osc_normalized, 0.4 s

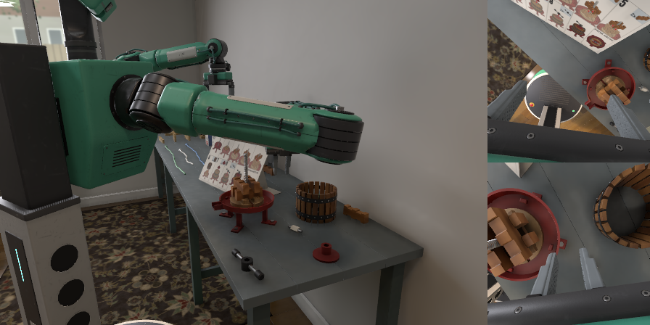R 495 -361 196, 17 13 -98, 58 -82 -1, 29. L 576 -42 410, 0 0 -100, 0 -100 0, 110. Base. Camera -437 -819 512, 81 53 -27, 54 -84 -3

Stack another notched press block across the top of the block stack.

[0.244, -0.357, -0.047, -0.021, 0.045, -0.435, 0.47, 0.000, 0.000, 0.000, 0.000, 0.000, 0.000, -1.00, 0.000, 0.000, 0.000]
